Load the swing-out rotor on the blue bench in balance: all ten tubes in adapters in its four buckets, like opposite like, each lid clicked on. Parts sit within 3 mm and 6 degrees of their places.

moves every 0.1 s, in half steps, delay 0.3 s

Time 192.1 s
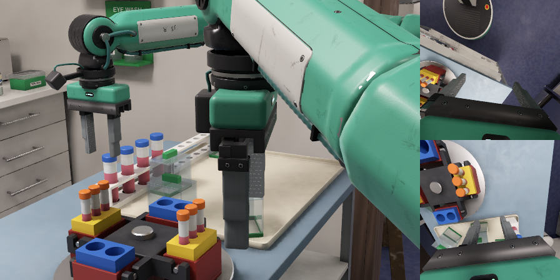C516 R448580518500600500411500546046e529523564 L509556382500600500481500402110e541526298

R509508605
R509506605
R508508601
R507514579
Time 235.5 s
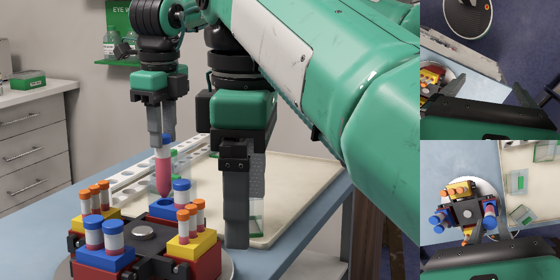C516 R478570493500600500548500588030e535505566 L509556382500600500481500402110e541526298

R503498505
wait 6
R502504500498500500500e497500497
R501512498498500499500e495504495
R501522498
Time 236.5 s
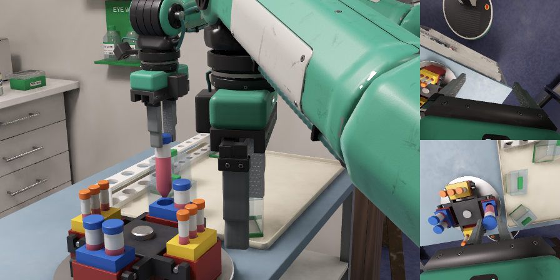C516 R478570494500600500548500588030e535505566 L509556382500600500481500402110e541526298

R502530500
R502536501
R502538501
R502538501
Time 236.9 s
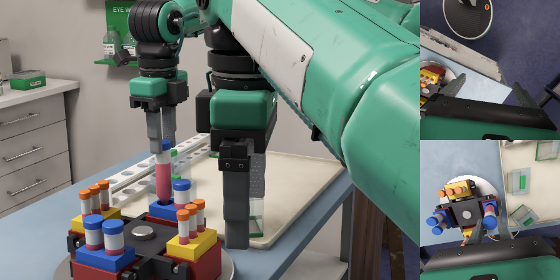C516 R478574493501600499548500588030e534507566 L509556382500600500481500402110e541526298

R502538501
R502538501
R504538501
R502532501
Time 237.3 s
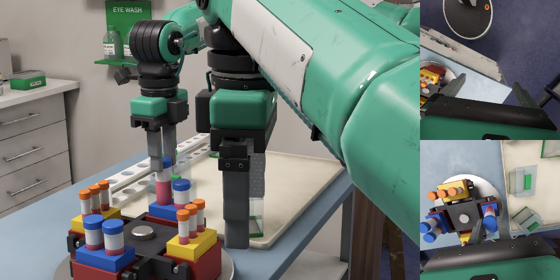C516 R478582493501600499548500588030e533511566 L509556382500600500481500402110e541526298

R502522501
R502510501
hold
hold
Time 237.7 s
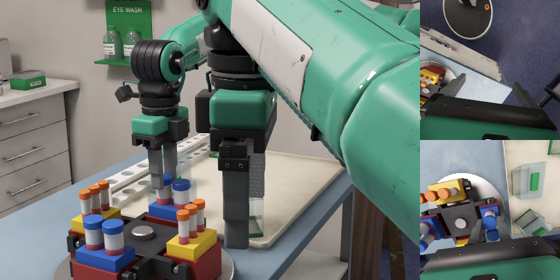C516 R478589493501600499548500588030e532514566 L509556382500600500481500402110e541526298

hold
R502498501
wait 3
R502500501500500500512
hold
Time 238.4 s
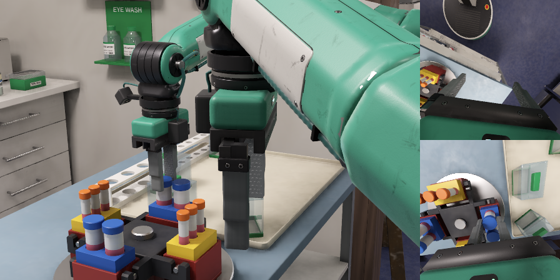C516 R478589493501600499548500588030e532514566 L509556382500600500481500402110e541526298

hold
hold
hold
hold
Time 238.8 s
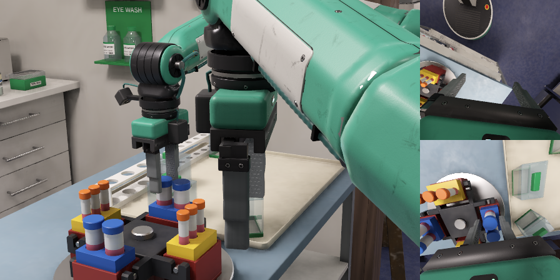C516 R478590493501600499548500588042e532514566 L509556382500600500481500402110e541526298

hold
hold
R502472508
R502450518500500502492
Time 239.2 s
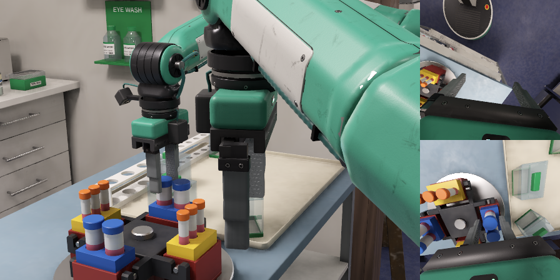C516 R478590493501600499548500588042e532514566 L509556382500600500481500402110e541526298

R503446545499502502500
R504462575500504500489
R503490596500504500500
R502518600500504500500
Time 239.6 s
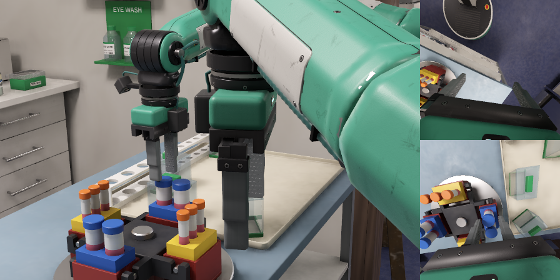C516 R478582497500600499548501588034e535511569 L509556382500600500481500402110e541526298

R501534598500504500500
R502536592e537520541
R502536569502502500500
R503530545
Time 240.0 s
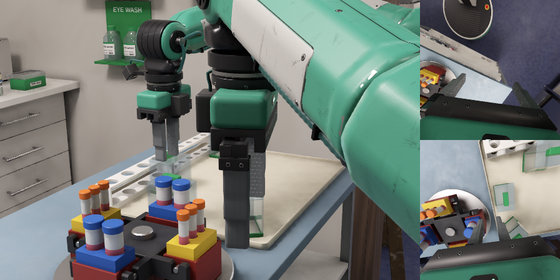C516 R478584517500600499551501586028e544514580 L509556382500600500481500402110e541526298

R503520520
R502510510
hold
hold
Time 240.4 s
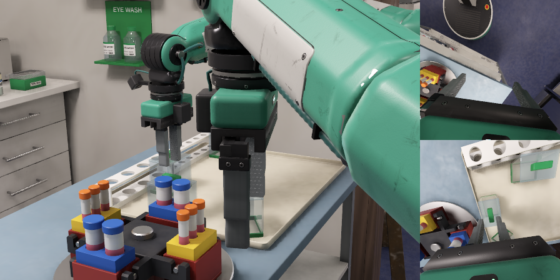C516 R478591527500600500552500586028e548517585 L509556382500600500481500402110e541526298

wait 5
R502498500
R501498498
hold
hold
